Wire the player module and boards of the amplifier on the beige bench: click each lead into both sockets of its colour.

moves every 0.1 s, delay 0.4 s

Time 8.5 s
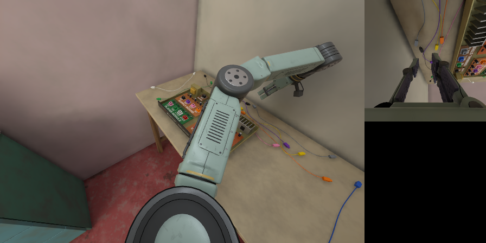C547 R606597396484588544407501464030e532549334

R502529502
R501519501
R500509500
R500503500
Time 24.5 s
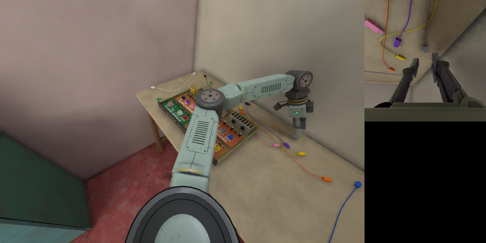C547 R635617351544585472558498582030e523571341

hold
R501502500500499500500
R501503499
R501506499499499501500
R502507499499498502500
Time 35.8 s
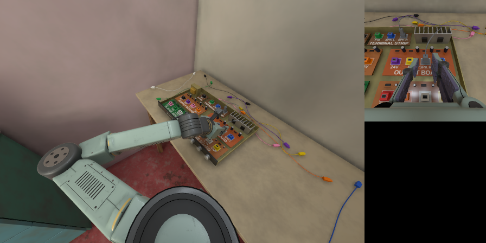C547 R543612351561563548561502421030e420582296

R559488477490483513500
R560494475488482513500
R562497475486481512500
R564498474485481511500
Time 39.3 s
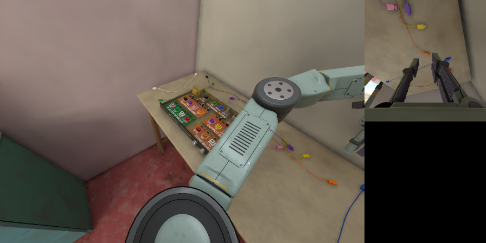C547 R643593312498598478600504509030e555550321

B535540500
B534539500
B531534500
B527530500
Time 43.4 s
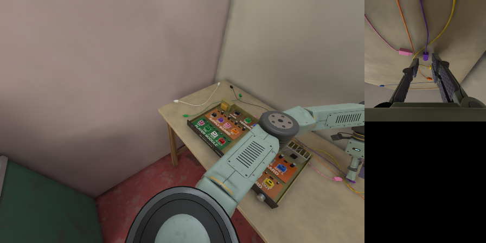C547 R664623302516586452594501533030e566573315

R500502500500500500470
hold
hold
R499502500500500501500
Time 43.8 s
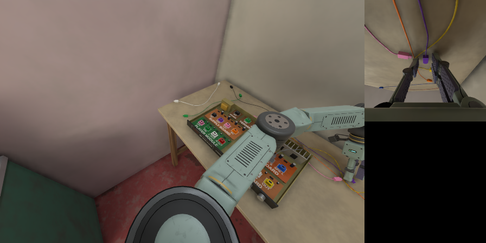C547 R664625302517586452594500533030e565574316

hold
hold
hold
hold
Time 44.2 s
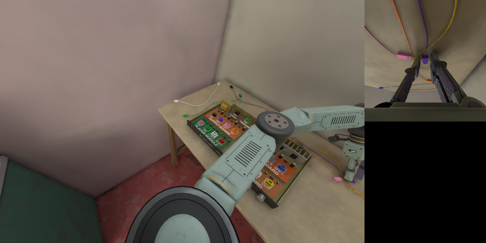C547 R664625302518586452594499533019e565574316

hold
hold
hold
hold
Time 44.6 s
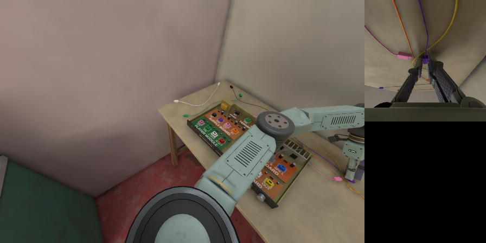C547 R664625302517586452594500533012e565574316

R500494499
R500485500
R498469502
R494458505502500501500
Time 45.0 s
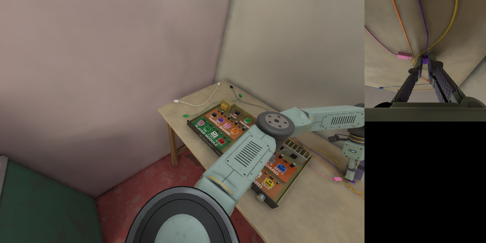C547 R664625302517586452594500533012e565574316

R486447512505501502500
R477439520507502503500
R467435530509503504500
R458431537512504504500
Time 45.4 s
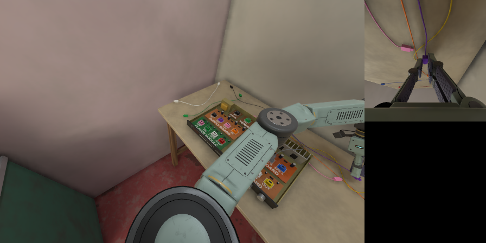C547 R663617303517586453594500533012e564571316

R451431543515505505500
R449434545516506506500
R448440546516508506500
R448449545516508505500
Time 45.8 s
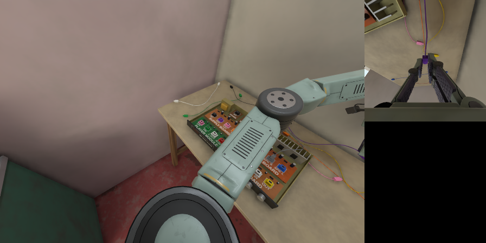C547 R653591313512592463595500531012e560556318

R447461547517509504500
R446472548517510504500
R447486547517511503500
R448496546517511502500
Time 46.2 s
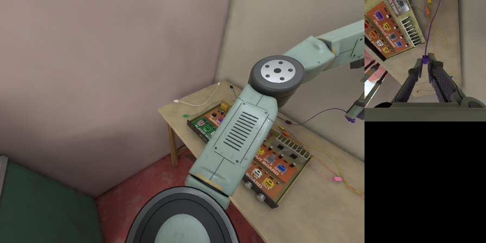C547 R632564331504599484598500522012e549537320

R447500545516512501500
R447501544516512501500e441502515
R447501545516513500500e439510515
R446501546516514499500e434511510
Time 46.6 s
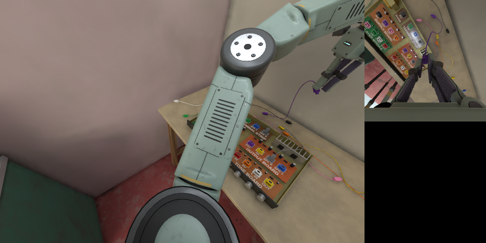C547 R609554351499600509600500507012e531527324

R445501547516515498500e433520509
R445502547517516497500e432529507
R446506547516517496500e430533501
R444511546516518495500
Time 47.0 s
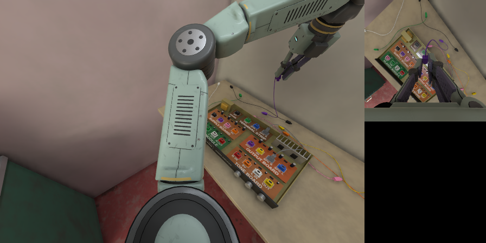C547 R587555370503595532599501489012e505526331

R442521542515518493500
R442533534515519492500
R460544499514520492500
R481551462513521491500
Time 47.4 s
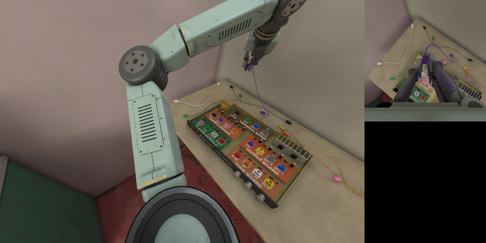C547 R563556390518584551594501465012e476537333

R500555444512520490500
R509557446509519491500
R511558456506516493500
R509555468504512494500
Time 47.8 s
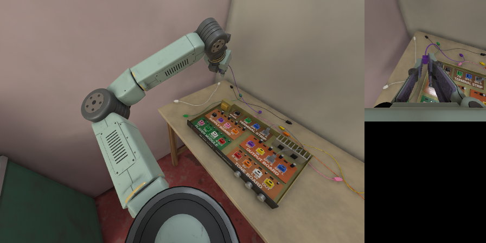C547 R543571396543568559580502440012e445561325

R506549481502507497500
R503542491500503499500
R501532497
R500520500
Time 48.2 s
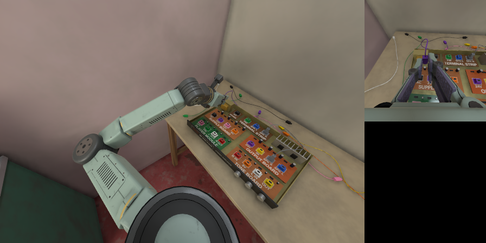C547 R546595375565553554563502423012e430591308

R499510500
hold
hold
hold
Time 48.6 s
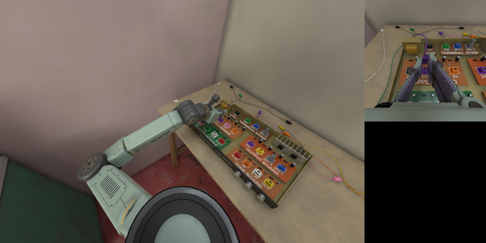C547 R547610372568551552560502420012e429607299

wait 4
R500504500
R501508500
R501510501501500499500
R500509501
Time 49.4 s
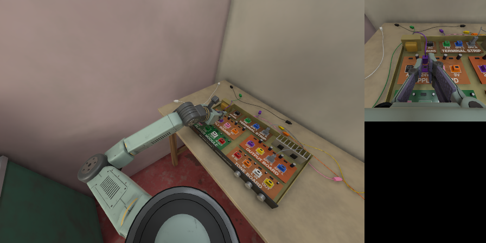C547 R547612372568551552560502420012e429608299

R499508500
R499507500
R500506500
R501505501
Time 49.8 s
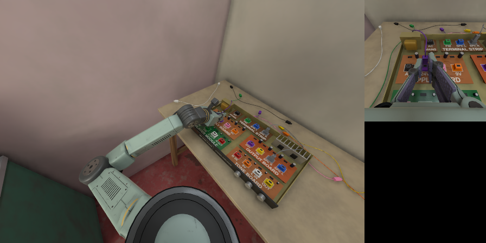C547 R547615372569551552560502420012e430610297

R501506501499500501500
R501508501
R501510501498500502500
R501512501
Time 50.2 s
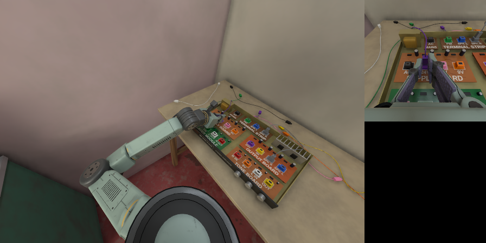C547 R547618372569550553560502420012e430612296

R502513501
R502515501497500503500
R502515502
R502516501496500504500
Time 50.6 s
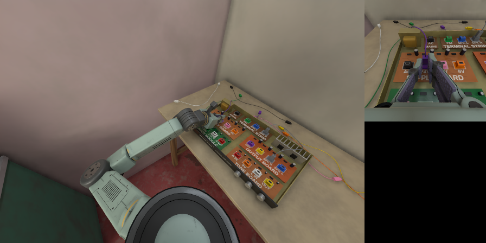C547 R547618372569550553560502420012e430613296

R502517502
R503516502
hold
R502514501
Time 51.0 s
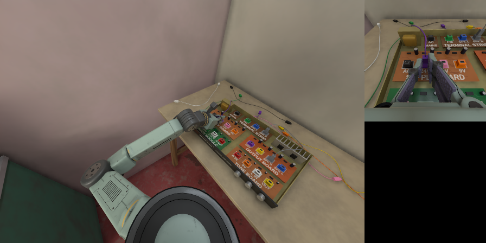C547 R547620373569550553560502420012e430613296

R501508501497501502500
R501503500498501501500
R501502500499500500500
hold
hold
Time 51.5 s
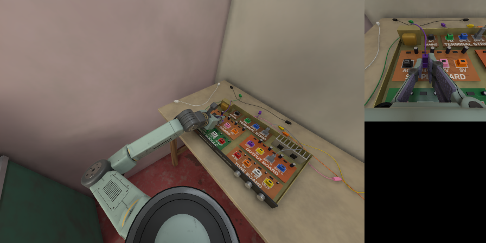C547 R547620373568551553560502420012e431613296

R501504500499500501500
R501506500
R501508500498500502500
R501511500
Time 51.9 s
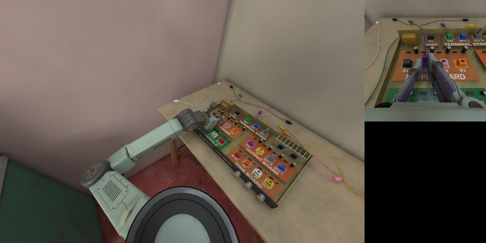C547 R547620372568551552560502420012e430613296

R501513500497500503500
R501515501
R501517501
R502518501496500504500
hold
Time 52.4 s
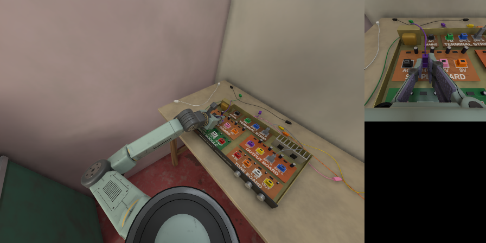C547 R547620373568551552560502420012e430613296

R501517501
R501510500498501502500
R500504500499501501500
R500503500
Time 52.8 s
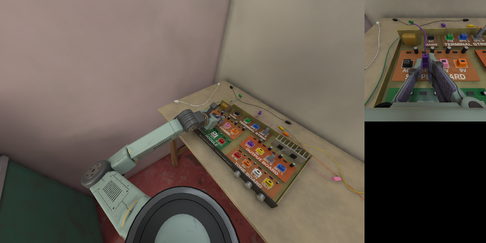C547 R547621373568551553560502420012e431614296

R501502500499500501500
hold
hold
R500501500
R500499500500500500500
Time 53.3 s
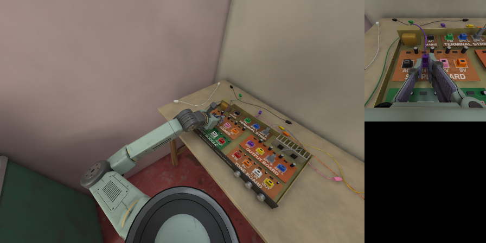C547 R547620372569551552559502420012e430613295

hold
hold
R500500500500500500518
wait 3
R498498498498500502500
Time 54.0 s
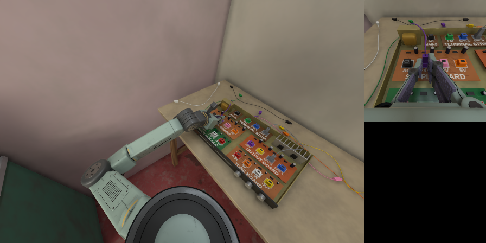C547 R547620372568551552560502420012e430613296

R495495496496500504500
R493488495495500507500
R493481494494500509500
R495471495496501508500
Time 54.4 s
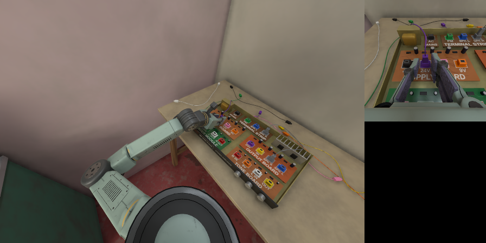C547 R547620372568551552560502420030e430613296

R499464498498502506500
R507462502503505507500
R516462507508509510500
R526471511512515514500
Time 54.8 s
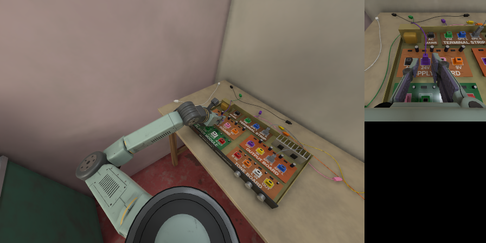C547 R544615370563561548560502420030e429603301

R534480514516520518500
R540490516519524522500
R544496518521528524500
R545499518521529525500
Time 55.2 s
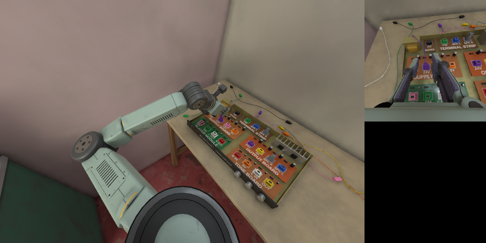C547 R547600371559566546553512416030e431587310

R545500519520530525500
R546500519519531525500
R545500519518531525500
R545500519518532524500
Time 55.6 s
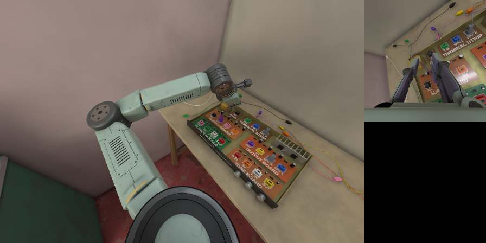C547 R563594377553572545514545412030e446570326

R545500519517533524500
R545501519516533524500
R544501519515533524500
R545501520514534524500
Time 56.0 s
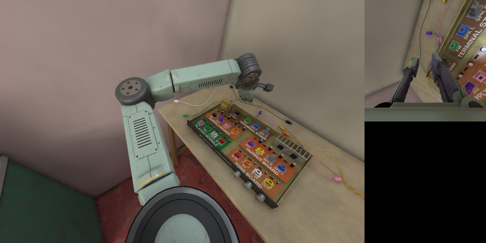C547 R582594385545578543458561433030e468557336

R545501520513535523500
R545501519512535523500
R542501519511534522500
R537502516509529519500
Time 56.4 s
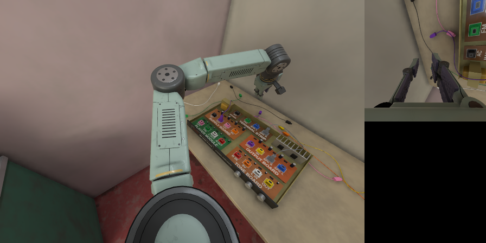C547 R602593393537583541415549478030e493551341

R528503514507523515500
R519502510505516510500
R511502507503510506500
hold
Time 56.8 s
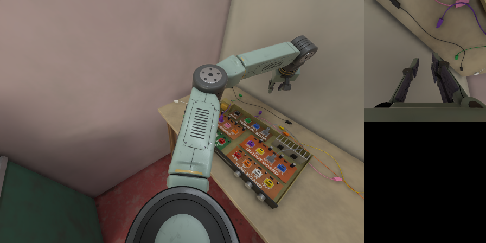C547 R621593401529587538407518531030e522551338

hold
R499502501
hold
hold
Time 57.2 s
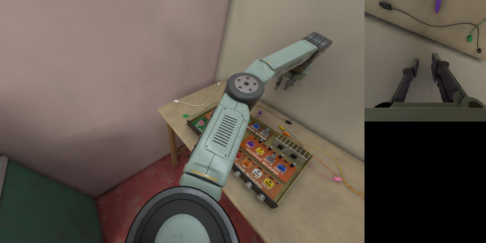C547 R630593405525589537417501555030e541553331

hold
B498502500
B493509500
B487520500
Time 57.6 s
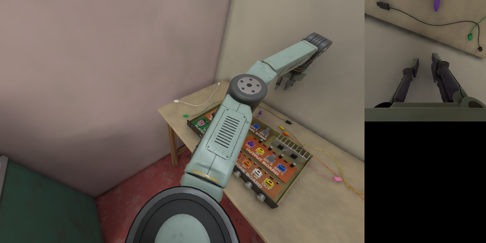C547 R630593405525589538417500556030e542553330

B481529500
B479532500
B479532500
B482527500
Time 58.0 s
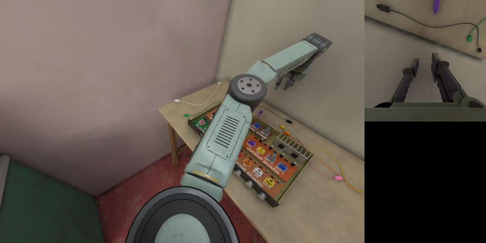C547 R630594405525589537417500555030e542553331

B488518500
hold
hold
hold
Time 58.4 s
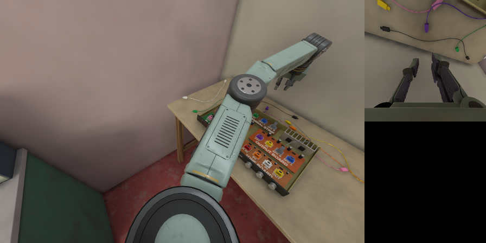C547 R630593405525589538417500555030e544553332

hold
hold
hold
hold
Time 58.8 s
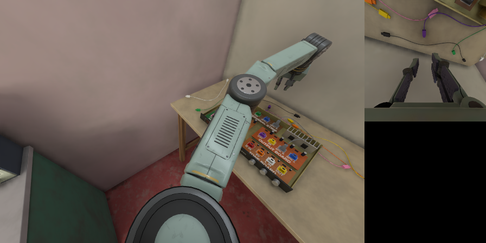C547 R630594405525589538417500555030e541553330

hold
hold
hold
R501502499
R501511499
